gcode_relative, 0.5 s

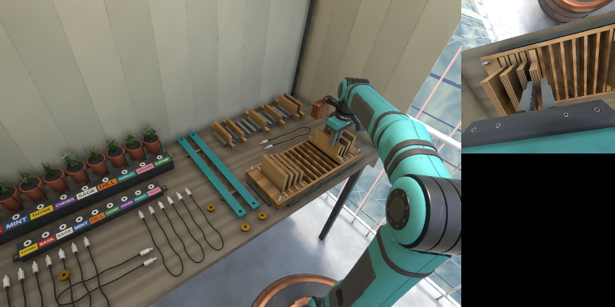R 548 -274 113, 0 0 -100, -23 97 0, 13. Base. Camera -26 397 805, 66 -27 -70, -36 -93 3

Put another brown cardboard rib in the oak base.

G91 G1 X0.1 Y0.4 Z-9.6 A0.0 B0.0 C0.0 S10.5
